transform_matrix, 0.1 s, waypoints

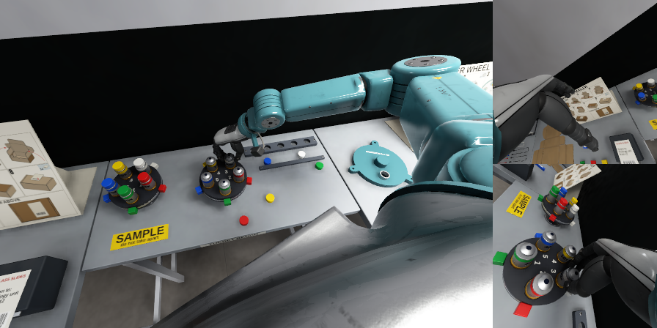R 448 -185 117, -1 0 -100, 76 65 -1, 24, tips 13 27 124, 24 65 125, 6 66 125. L 446 351 528, 0 0 -100, -100 0 0, 96, tips 15 12 123, 21 -106 124, 4 -106 125. Base. Head -31 54. Camera 105 -38 588, 50 -31 -81, -52 -85 0
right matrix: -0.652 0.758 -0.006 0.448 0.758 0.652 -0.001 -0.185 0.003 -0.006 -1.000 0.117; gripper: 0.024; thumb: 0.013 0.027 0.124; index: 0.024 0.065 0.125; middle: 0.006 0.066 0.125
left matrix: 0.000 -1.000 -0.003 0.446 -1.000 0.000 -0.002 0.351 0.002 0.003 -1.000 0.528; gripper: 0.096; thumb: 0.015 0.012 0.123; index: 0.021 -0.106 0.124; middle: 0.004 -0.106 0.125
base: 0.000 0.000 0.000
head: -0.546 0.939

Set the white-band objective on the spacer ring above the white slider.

right matrix: -0.473 0.881 -0.005 0.449 0.881 0.473 -0.004 -0.185 -0.001 -0.006 -1.000 0.117; gripper: 0.010; thumb: 0.017 0.046 0.119; index: 0.023 0.056 0.122; middle: 0.005 0.056 0.121
left matrix: 0.000 -1.000 0.000 0.445 -1.000 0.000 -0.001 0.351 0.001 0.000 -1.000 0.528
head: -0.543 0.938
